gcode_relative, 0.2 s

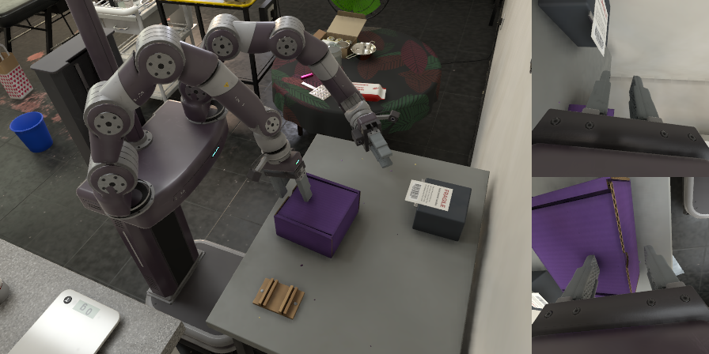R 412 20 79, 29 -2 -96, -95 10 -29, 66. L 603 175 124, 63 -76 -12, -7 -21 97, 30. Base. Camera 726 -637 868, -36 61 -70, 90 42 -10

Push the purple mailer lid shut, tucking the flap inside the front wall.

T1 G91 G1 X0.0 Y0.0 Z0.0 A0.0 B0.0 C0.0 S66.0
T2 G91 G1 X18.0 Y-4.2 Z-4.3 A-6.9 B2.4 C8.5 S30.0
